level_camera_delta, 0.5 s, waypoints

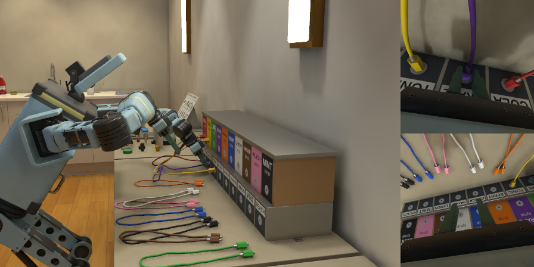R -101 336 1522, 56 82 13, -21 0 98, 38. L 22 506 1886, 52 85 10, -19 0 98, 19. Base. Camera 557, 0 19 98, 100 1 0

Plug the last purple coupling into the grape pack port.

R499500500 L495500498500500500519 B499500500
